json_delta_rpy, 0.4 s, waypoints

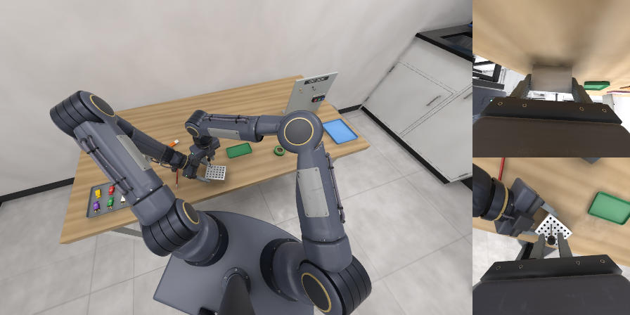R 360 240 140, 0 0 -100, 83 -55 0, 25. L 344 251 31, 14 -74 -65, 98 18 0, 75. Camera 39 22 738, 52 15 -84, 28 -96 0

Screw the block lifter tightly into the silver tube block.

{"right": {"position": {"x": 0.6, "y": -0.7, "z": 0.2}, "rotation": {"roll": 0.2, "pitch": 0.4, "yaw": -38.7}, "grip": 0.09}, "left": {"position": {"x": -0.1, "y": -0.7, "z": -0.8}, "rotation": {"roll": 0.1, "pitch": 0.1, "yaw": -0.1}, "grip": 0.59}}
